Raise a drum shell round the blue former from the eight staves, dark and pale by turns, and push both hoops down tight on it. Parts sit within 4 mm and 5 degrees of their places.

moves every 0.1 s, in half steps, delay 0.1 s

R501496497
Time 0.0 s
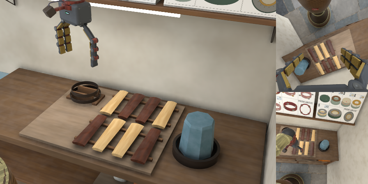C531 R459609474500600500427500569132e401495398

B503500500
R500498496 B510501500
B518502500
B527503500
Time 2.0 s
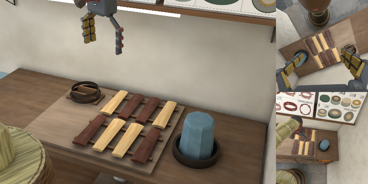C531 R476609496500600500427500569132e418495420

R501504497e507508508
R501514497e504518507
R501526497e503532505
R500536496e503542505
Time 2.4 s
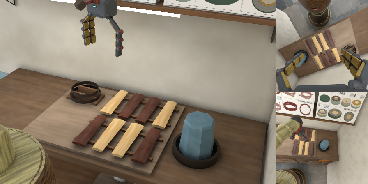C531 R476611496500600500427500569132e418496420

R500544496e504546507
R500552496e508546509
R501548497e508546509
R501542497e504546507
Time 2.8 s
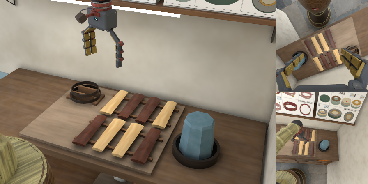C531 R476622496500600500427500569132e418505420

R501538497e503546505
R498540497e503546505
R498542497e504546507
R501540497e503544505
